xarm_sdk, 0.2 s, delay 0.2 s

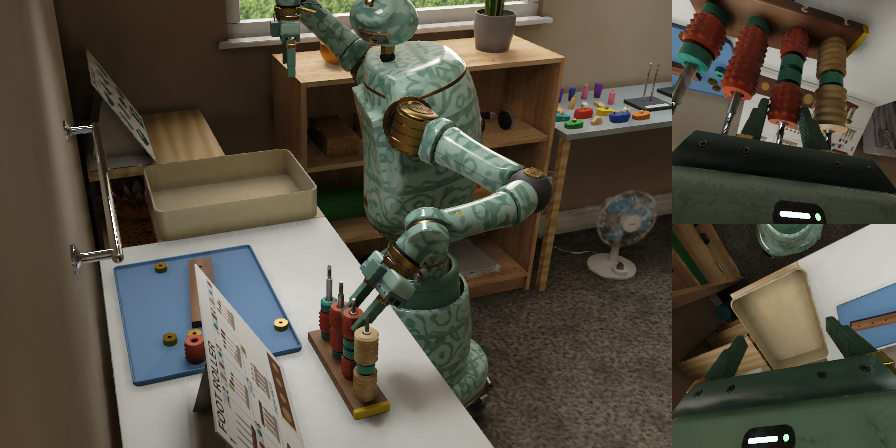R 351 -101 411, 1 0 -100, -1 100 0, 110. L 314 671 153, 65 14 -74, -21 98 -1, 42. Base. Camera 522 1743 933, -14 -87 -47, -99 16 1
right.set_servo_cartesian([351.2, -101.4, 411.0, -179.7, 0.4, -179.5])
right.set_gripper_position(850)
left.set_servo_cartesian([313.8, 670.5, 152.5, -179.5, 41.9, -167.3])
left.set_gripper_position(326)
base.move(0.0, 0.0, 0.0)

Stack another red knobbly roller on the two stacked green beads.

right.set_servo_cartesian([351.4, -101.4, 410.9, -179.7, 0.4, -179.5])
left.set_servo_cartesian([314.1, 670.7, 152.0, -179.5, 41.9, -167.3])
left.set_gripper_position(442)
base.move(-0.1, -0.1, 0.0)
